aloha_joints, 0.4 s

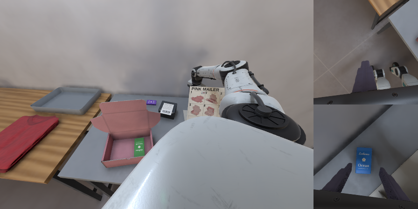R joints 82 85 -113 44 -80 63 -109, 258 -817 839, -8 -21 -97, -93 36 0, 78. L joints 118 56 -101 116 -74 92 -122, 408 241 1067, 7 -1 -100, 0 -100 1, 0. Torso joints 385. Base. Head -55 40. Camera 119 -69 1364, 44 -63 -64, -82 -57 0
[2.054, 0.981, -1.759, 2.018, -1.296, 1.611, -2.123, 0.00, 1.424, 1.481, -1.978, 0.763, -1.393, 1.101, -1.904, 0.61, 0.385, 0.000, 0.000, 0.000, -0.959, 0.699]

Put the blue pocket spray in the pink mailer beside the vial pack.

[2.053, 0.979, -1.759, 2.016, -1.296, 1.611, -2.123, 0.00, 1.343, 1.436, -1.995, 0.707, -1.298, 1.039, -1.979, 0.56, 0.385, 0.000, 0.000, 0.000, -0.958, 0.699]
